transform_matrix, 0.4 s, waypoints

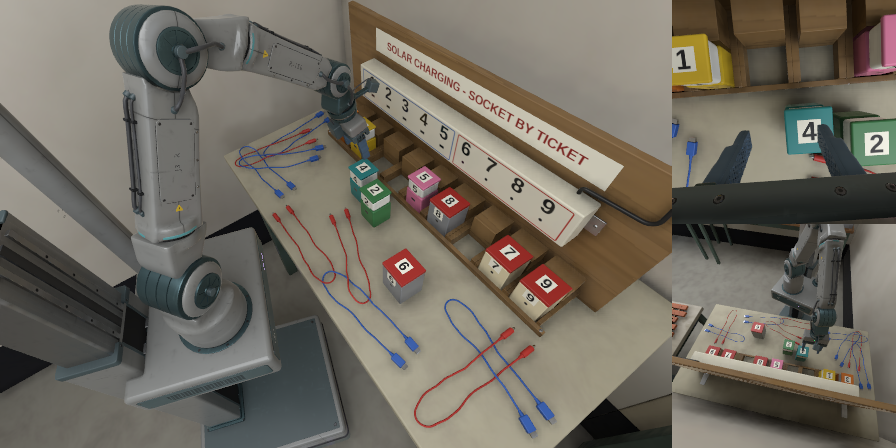R 484 320 164, 22 8 -97, 31 -95 0, 67. Base. Camera 314 -368 784, 7 60 -80, 96 -25 -10
matrix: 0.923 0.313 0.224 0.484 0.303 -0.950 0.078 0.320 0.237 -0.004 -0.971 0.164; gripper: 0.067
base: 0.000 0.000 0.000

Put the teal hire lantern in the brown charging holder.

matrix: 0.918 0.313 0.243 0.474 0.304 -0.950 0.075 0.285 0.254 0.005 -0.967 0.153
base: 0.000 0.000 -0.001
